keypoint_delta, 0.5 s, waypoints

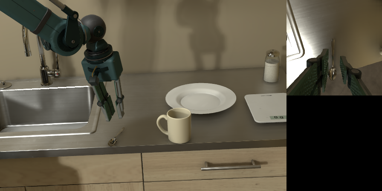R -137 686 1332, 13 99 10, 95 -10 -29, 27. Camera 784, -3 43 90, 100 6 0

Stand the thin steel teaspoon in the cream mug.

R526550530470498475462508478
